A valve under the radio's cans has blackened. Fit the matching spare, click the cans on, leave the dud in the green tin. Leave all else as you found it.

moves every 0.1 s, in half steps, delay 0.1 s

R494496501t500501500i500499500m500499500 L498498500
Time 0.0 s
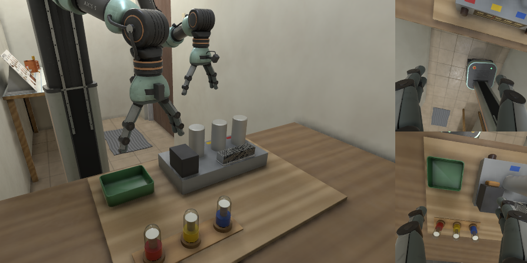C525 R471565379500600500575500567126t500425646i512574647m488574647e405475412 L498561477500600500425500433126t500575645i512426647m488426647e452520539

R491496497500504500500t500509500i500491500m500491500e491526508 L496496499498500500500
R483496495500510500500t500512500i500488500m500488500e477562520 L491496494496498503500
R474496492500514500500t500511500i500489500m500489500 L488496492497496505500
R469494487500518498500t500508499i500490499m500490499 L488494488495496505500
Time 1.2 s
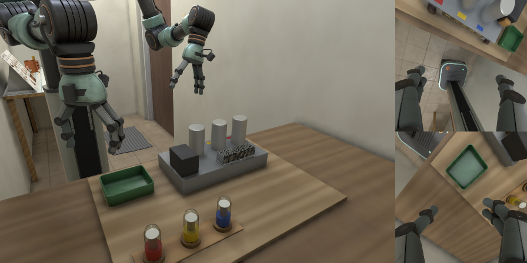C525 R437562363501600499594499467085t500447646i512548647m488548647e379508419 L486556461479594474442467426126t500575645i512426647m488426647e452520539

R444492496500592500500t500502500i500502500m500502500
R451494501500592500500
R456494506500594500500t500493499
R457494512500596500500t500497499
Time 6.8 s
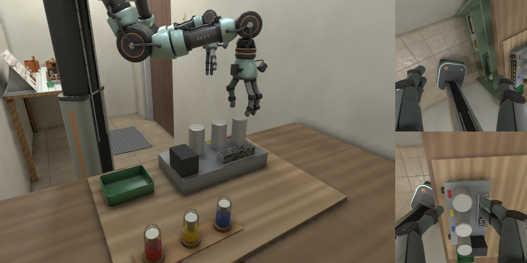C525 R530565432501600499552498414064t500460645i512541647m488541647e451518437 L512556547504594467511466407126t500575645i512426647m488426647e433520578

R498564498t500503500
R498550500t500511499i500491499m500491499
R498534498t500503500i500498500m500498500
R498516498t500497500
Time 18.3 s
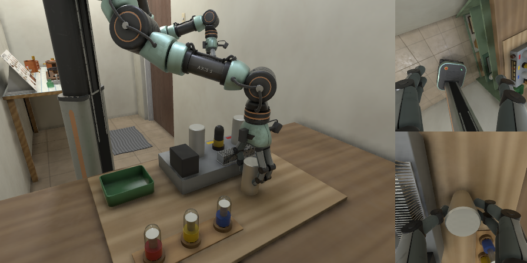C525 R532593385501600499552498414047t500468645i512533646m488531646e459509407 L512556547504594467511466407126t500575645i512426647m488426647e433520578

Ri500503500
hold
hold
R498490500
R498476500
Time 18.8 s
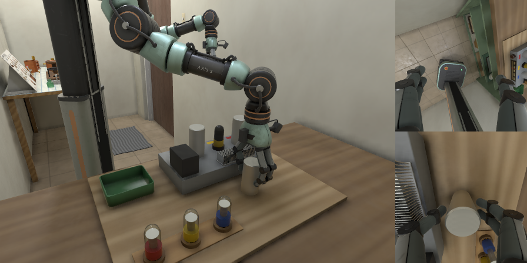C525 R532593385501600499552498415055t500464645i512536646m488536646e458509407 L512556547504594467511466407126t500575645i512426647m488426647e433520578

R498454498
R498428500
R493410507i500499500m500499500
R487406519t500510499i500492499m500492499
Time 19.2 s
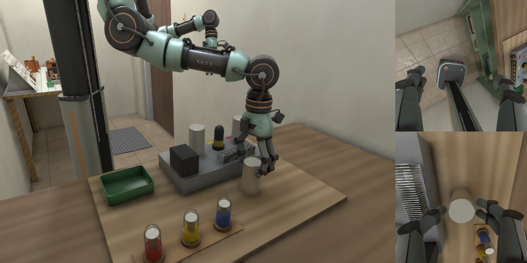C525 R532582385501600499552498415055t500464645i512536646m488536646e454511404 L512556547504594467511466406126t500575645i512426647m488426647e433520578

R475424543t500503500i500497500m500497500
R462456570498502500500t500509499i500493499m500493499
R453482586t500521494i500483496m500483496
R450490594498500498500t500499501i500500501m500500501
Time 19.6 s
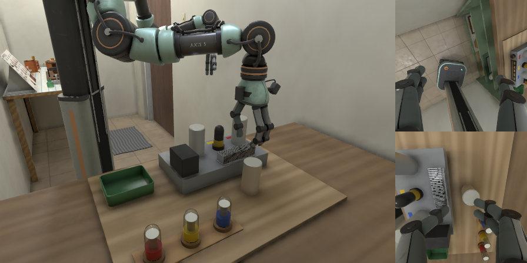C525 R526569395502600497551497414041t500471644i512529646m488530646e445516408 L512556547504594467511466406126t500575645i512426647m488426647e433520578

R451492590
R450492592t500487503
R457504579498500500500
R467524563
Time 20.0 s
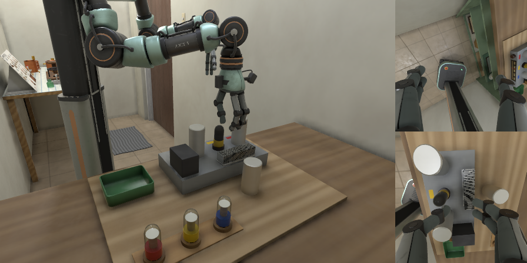C525 R516567415503600496551495414044t500469645i512530647m488530647e435523423 L512556547504594467511466406126t500575645i512426647m488426647e433520578

R479546538
R491560516
R496562501
R499548496
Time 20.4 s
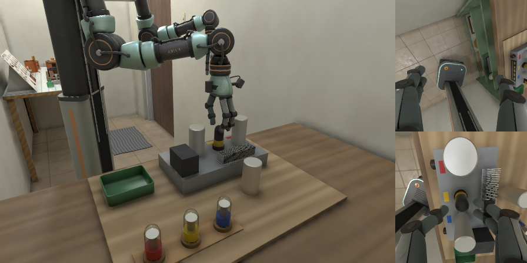C525 R513576422502600495551495414046t500468645i512531647m488531647e432524429 L512556547504594466511466407126t500575645i512426647m488426647e434520578

R498528498
R498512500
hold
hold
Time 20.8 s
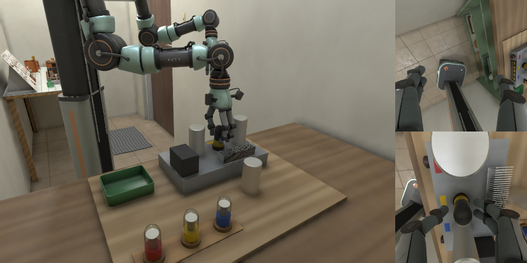C525 R513583421502600496551495414046t500468645i512531647m488531647e432524429 L512556547504594467511466407126t500575645i512426647m488426647e434520578

hold
hold
Rt500508501i500491500m500491500
Rt500512501i500487500m500487500
Rt500512500i500487500m500487500
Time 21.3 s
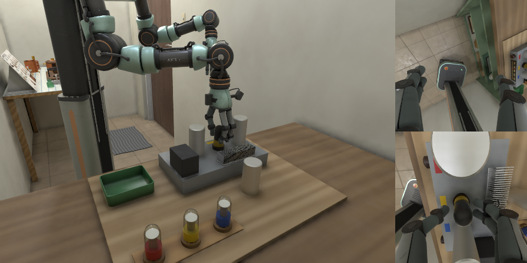C525 R513583422502600496551495414039t500471646i512527647m488527647e432524429 L512556547504594467511466407126t500575645i512426647m488426647e433520578

Rt500505499i500496499m500496499
Rt500515494i500488496m500489496
Rt500523489i500482492m500482492
R498494500t500526487i500479491m500480491
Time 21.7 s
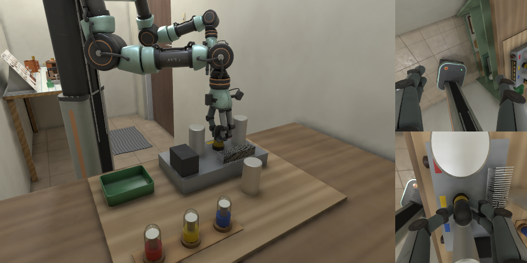C525 R513583421502600496551495414021t500481645i512519646m488518646e432524429 L512556547504594467511466407126t500575645i512426647m488426647e433520578

R498484500t500520491i500483493m500485494
R498472500t500522490i500481493m500483494
R498460500t500525487i500478491m500480492
R500450488t500525488i500479491m500481492
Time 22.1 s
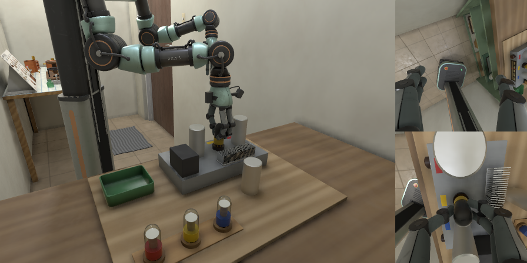C525 R513579421503600496551495414020t500481644i512519646m488517646e432524429 L513556547504594467511466406126t500575645i512426647m488426647e433520578

R504444467t500519492i500483494m500485495
R508442442
R502446422
R477462419m500485494
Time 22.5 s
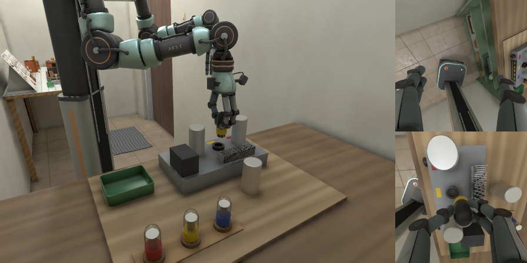C525 R514567411503600495551495414020t500481644i512519646m488518646e434522417 L512556547504594466511466407126t500575645i512426647m488426647e434520578

R442480427
R415494436
R408498443
R409500445
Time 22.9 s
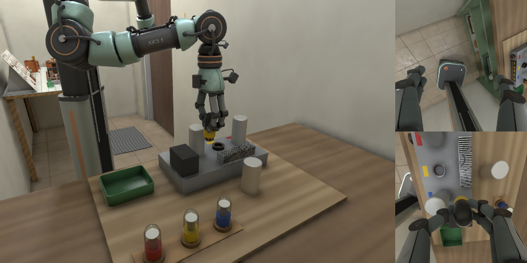C525 R499565396503600495551495414020t500481644i512519646m488517646e419515395 L512556547504594467511466407126t500575645i512426647m488426647e433520578

R411502447
R412506451
R409512458
R407522468
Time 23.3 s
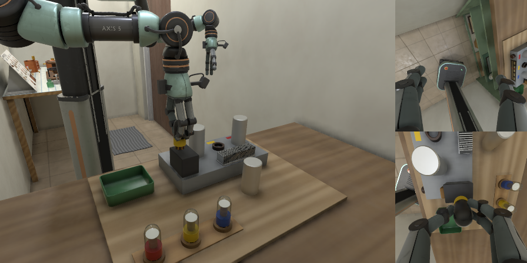C525 R480567386503600495551495414020t500481644i512519646m488517646e402494372 L512556547504594467511466406126t500575645i512426647m488426647e434520578

R407534478
R408542484
R413542489
R425536491
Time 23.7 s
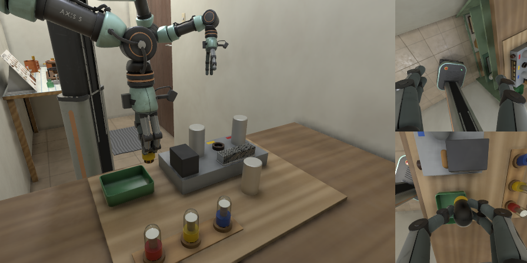C525 R461575382503600496551495414020t500481644i512519646m488517646e396475362 L512556547504594467511466406126t500575645i512426647m488426647e434520578

R446526494
R469514497
R487504498
hold
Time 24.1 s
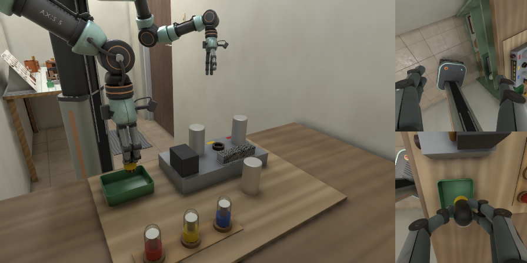C525 R454579381503600496551495414020t500481644i512519646m488517646e395471361 L512556547504594467511466406126t500575645i512426647m488426647e434520578

hold
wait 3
R496498503
hold
hold
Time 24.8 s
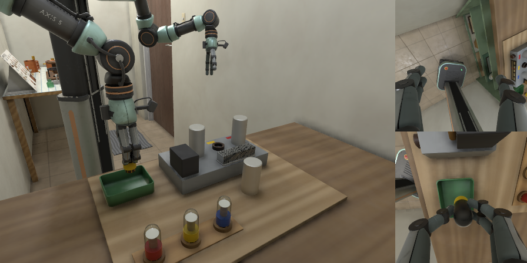C525 R454579381502600496551495414020t500481644i512519646m488517646e395471361 L512556547504594467511466406126t500575645i512426647m488426647e434520578

R498498502
hold
hold
R489506504
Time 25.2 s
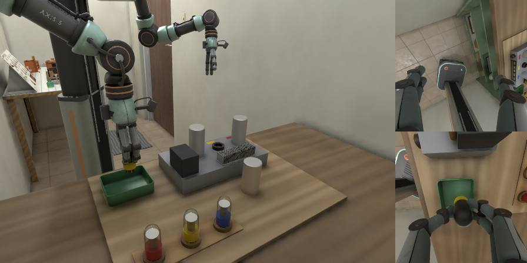C525 R454579381502600496551495414020t500481644i512519646m488517646e394471362 L512556547504594467511466406126t500575645i512426647m488426647e434520578

R479518506
R476540504
R484554503
R491550506
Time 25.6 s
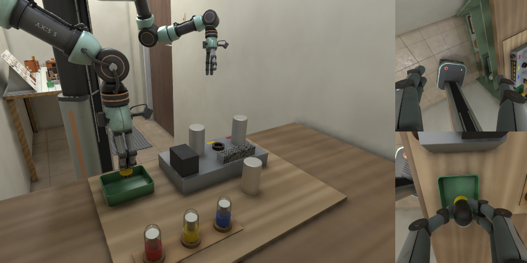C525 R450586382502600496551495414020t500481644i512519646m488517646e389477366 L512556547504594467511466406126t500575645i512426647m488426647e434520578

R497532505i500482493
R500524502
R500518500t500518492i500483493
R498510500
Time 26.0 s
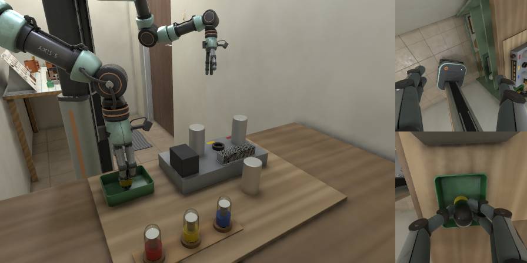C525 R450593382502600496551495414020t500481644i512519646m488517646e384489376 L512556547504594467511466406126t500575645i512426647m488426647e434520578

hold
hold
hold
Rt500510496i500491497m500492497
Rt500501500i500499500m500499500
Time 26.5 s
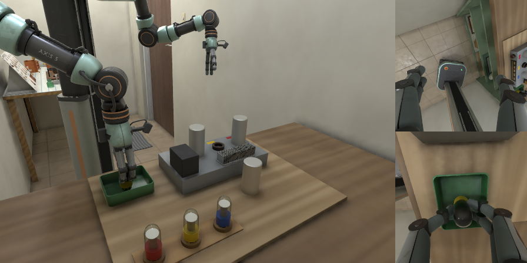C525 R450594382502600496551495414020t500481644i512519646m488517646e383490378 L512556547504594467511466406126t500575645i512426647m488426647e434520578

Rt500499500i500502500m500502500
Rt500498500i500503500m500503500
Rt500497500i500504500m500504500
Rt500492500i500508500m500509500
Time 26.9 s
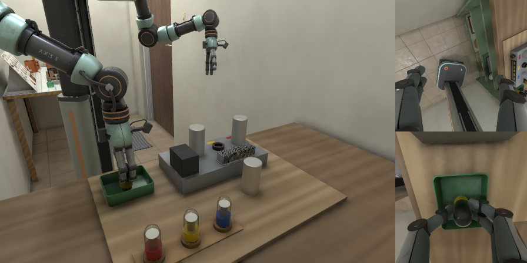C525 R450594382502600496551495414026t500478645i512522646m488520646e383490378 L512556547504594467511466406126t500575645i512426647m488426647e434520578

Rt500492500i500508500m500509500
hold
hold
hold
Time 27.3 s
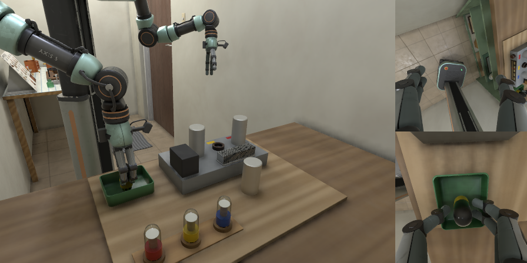C525 R450594382502600496551495414042t500470645i512530646m488529646e383490378 L512556547504594467511466406126t500575645i512426647m488426647e434520578

R500490500
R500474500t500499500
R500458500
R500448498
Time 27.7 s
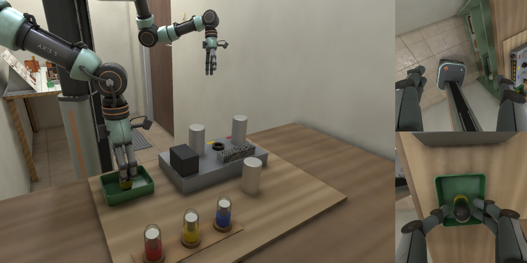C525 R450589382503600495551495414044t500469645i512530646m488529646e385485373 L512556547504594467511466406126t500575645i512426647m488426647e434520578

R500442498
R505444495t500498500i500502500m500503500
R530456474
R558470449
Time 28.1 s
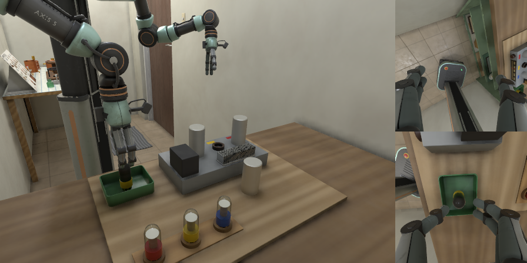C525 R453579380503600495552495415046t500468645i512531646m488531646e398466359 L512556547504594467511466406126t500575645i512426647m488426647e434520578

R573484432
R576492427
R574498428500500498500
R575500430
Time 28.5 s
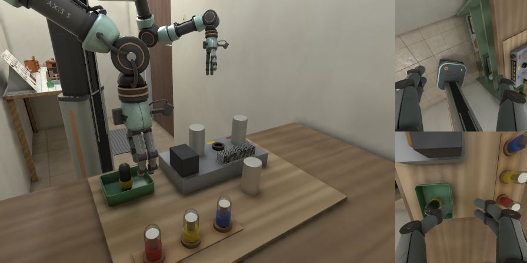C525 R467577366502600496551495414048t500467645i512532646m488532646e402469359 L513556547504594467511466406126t500575645i512426647m488426647e434520578

R577500429
R577498431
R579498429
R571498434
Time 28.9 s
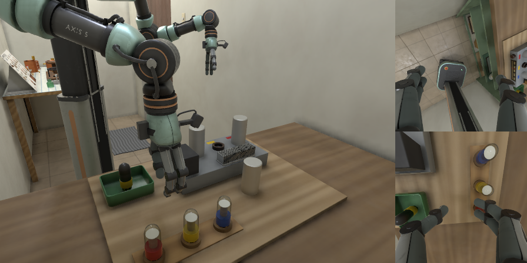C525 R485577349503600496551496414048t500467645i512532646m488532646e411490368 L512556547504594467511466406126t500575645i512426647m488426647e434520578

R552498452
R533498470
R512498486
R501496496
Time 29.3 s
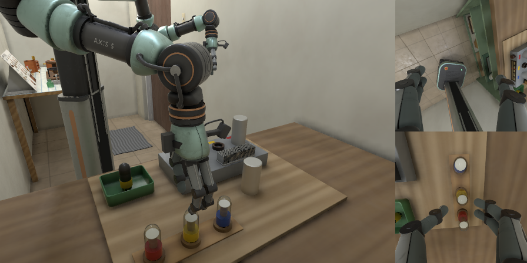C525 R494577341503600496551495414048t500467645i512532646m488532646e421496371 L513556547504594467511466406126t500575645i512426647m488426647e433520578

hold
hold
hold
R498508502
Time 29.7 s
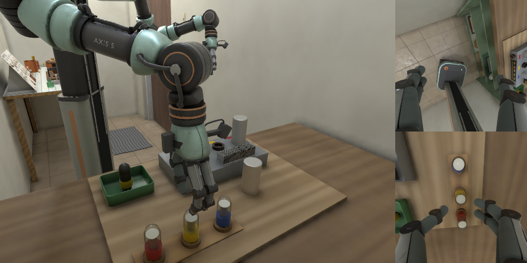C525 R494577341503600496551495414048t500467645i512532646m488532646e421496371 L512556547504594467511466406126t500575645i512426647m488426647e433520578

R498522502t500504500i500497500m500497500
R498540502t500500501i500500501m500500501
R496550501t500505500i500496500m500496500
R496552503t500501500i500498500m500498500
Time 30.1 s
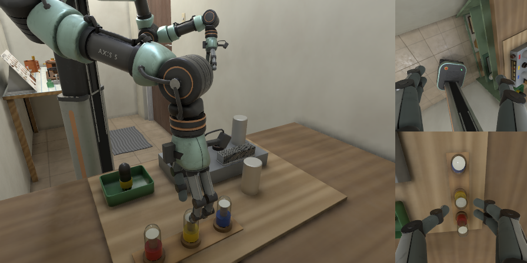C525 R494584342503600496551495414045t500469645i512531647m488531647e422498374 L512556547504594467511466406126t500575645i512426647m488426647e434520578

R498544502t500507499i500494499m500495499
R498536502t500499500i500499500m500499500
R498524500i500501500
R498512500
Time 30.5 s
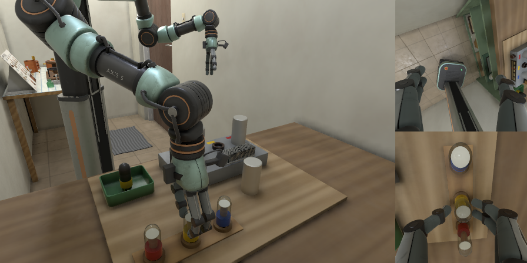C525 R494593342503600496551495414038t500472645i512527646m488528646e427503379 L512556547504594467511466406126t500575645i512426647m488426647e434520578

hold
Rm500501500
Rt500504500i500496500m500496500
Rt500511500i500488500m500489500
Rt500511500m500489500
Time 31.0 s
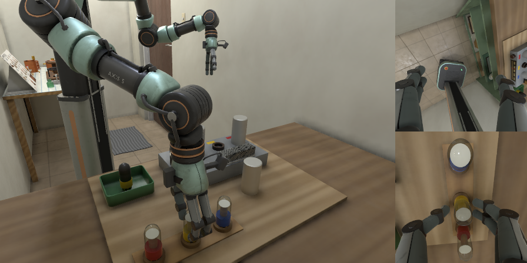C525 R494594341503600495551495414041t500471645i512528646m488528646e428504380 L512556547504594467511466406126t500575645i512426647m488426647e434520578

Rt500503499i500497499m500498499
Rt500514494i500489496m500489496
Rt500527487i500479491m500480492
Rt500533482i500472488m500474489
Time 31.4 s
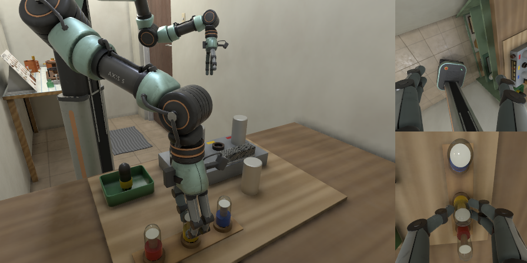C525 R494594341503600495551495414022t500481644i512520646m488518645e428504380 L512556547504594467511466406126t500575645i512426647m488426647e434520578

Rt500527487i500477491m500479492
Rt500522490i500480493m500483494
hold
hold
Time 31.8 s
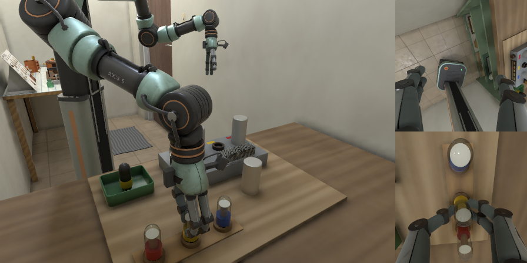C525 R494594341503600495551495414020t500482644i512520646m488517645e428504380 L512556547504594467511466406126t500575645i512426647m488426647e434520578

R498484502
R498468502
R498444500
R500424502
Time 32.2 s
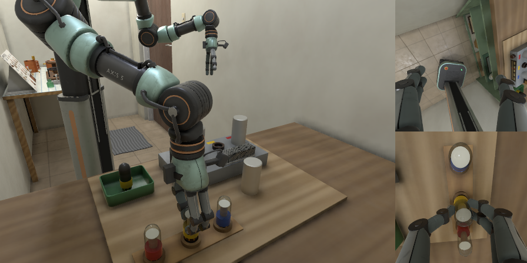C525 R494590342503600495551495414020t500482644i512520646m488517645e425501377 L512556547504594467511466406126t500575645i512426647m488426647e434520578

R502408512
R509408527t500523489i500478491m500481492
R524434553t500527487i500476490m500478491
R536460577t500530484i500473488m500476489
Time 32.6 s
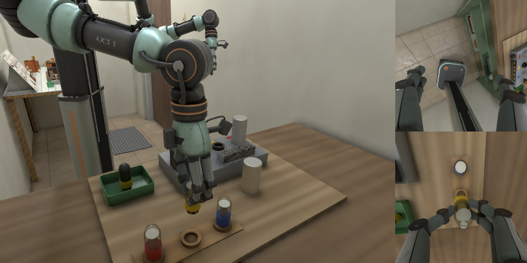C525 R495572345503600495551494414020t500482644i512519646m488517645e420494370 L512556547504594467511466406126t500575645i512426647m488426647e434520578

R545480593t500531483i500472487m500475488
R548490597
R548494597t500526487i500476490m500479491
R546496595t500521491i500480492m500483493
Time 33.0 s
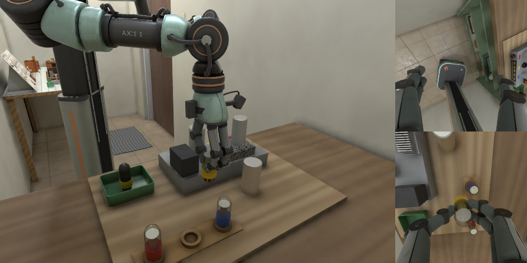C525 R505569364503600495551494414019t500482644i512519646m488517645e426505381 L513556547504594467511466406126t500575645i512426647m488426647e434520578

R544496596
R544496596
R542496596498500498500
R536496597
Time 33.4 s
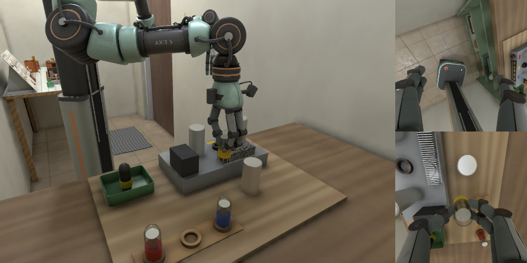C525 R515568384503600495551494414020t500481644i512519646m488517645e435515397 L512556547504594467511466406126t500575645i512426647m488426647e433520578

R523498602
R509500604
R486504602
R469508597
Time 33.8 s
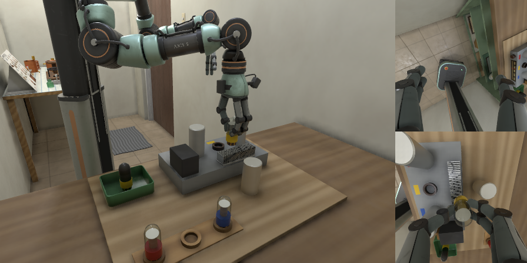C525 R520568405504600494551493414020t500481644i512519646m488517645e438521416 L513556547504594467511466406126t500575645i512426647m488426647e433520578

R464522582
R471532562
R484536533
R492534512
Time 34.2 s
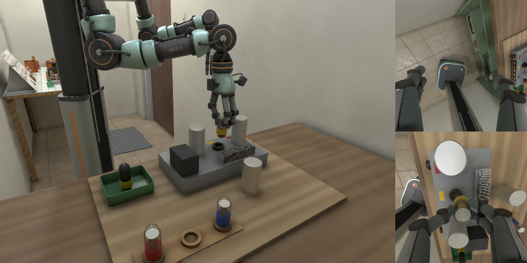C525 R513574421504600494551493414020t500481644i512519646m488517645e432524429 L512556547504594467511466407126t500575645i512426647m488426647e433520578

R498520500
R498506498
R498498498
hold
